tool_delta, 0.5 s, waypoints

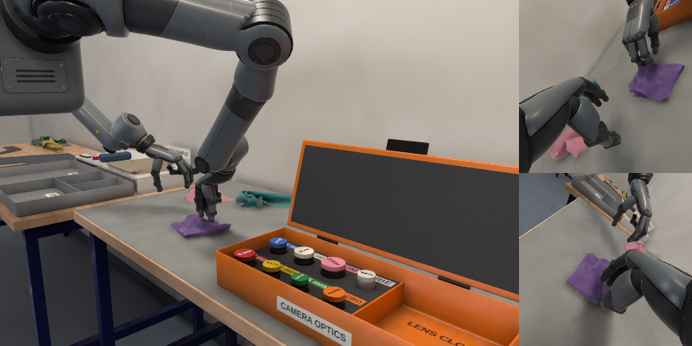R -139 339 1055, -1 100 2, -50 -3 87, 29, tips 17 24 124, 26 70 125, 6 70 125, -13 41 67. L -263 303 1227, 15 99 1, -99 15 -3, 68, tips 17 -4 123, 27 -89 125, 6 -89 125, -13 -40 67. Camera 397, 0 21 98, 100 0 0

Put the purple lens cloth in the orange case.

R499501538497499500499t500500501i500501501m500500501r500500500 L500500499500500500501t500500500i500500500m500500500r500500500
